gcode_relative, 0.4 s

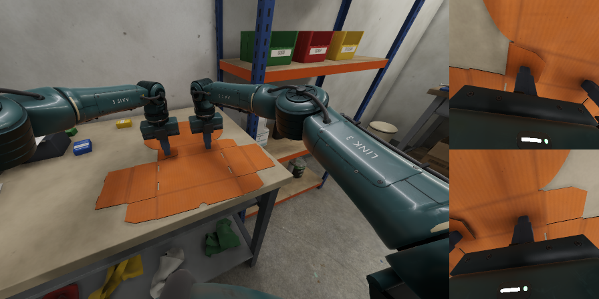R 614 -75 866, 0 -1 -100, 8 -100 1, 0. L 603 75 870, 1 0 -100, 9 -100 0, 0. Base. Camera 112 -21 1215, 78 -19 -59, -24 -97 0

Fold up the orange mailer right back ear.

T1 G91 G1 X5.2 Y-62.2 Z6.7
T2 G91 G1 X0.0 Y-0.4 Z-0.2
